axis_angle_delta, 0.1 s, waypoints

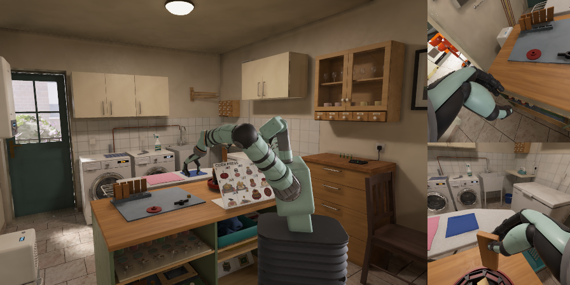R 470 -744 1167, 67 0 -74, 0 -100 0, 7, tips 13 30 105, 18 49 106, 4 50 105. L 496 121 1170, -7 -27 -96, -98 -15 11, 30, tips 12 -18 104, 18 -60 105, 3 -61 105. Base. Camera 142 1303 1474, 20 -97 -12, -98 -20 -1

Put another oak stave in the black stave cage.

right position: 0.0 0.1 -1.9; rotation: 0.22 0.48 0.85 0.7; gripper: 0.0; thumb: 0.2 1.4 -0.4; index: 0.0 -0.9 -0.3; middle: 0.0 -0.4 -0.2
left position: 0.2 0.1 -0.1; rotation: -0.70 0.71 0.03 0.1; gripper: 2.9; thumb: 0.0 -0.1 0.0; index: 0.0 0.0 0.0
base: 0.0 0.0 -0.1
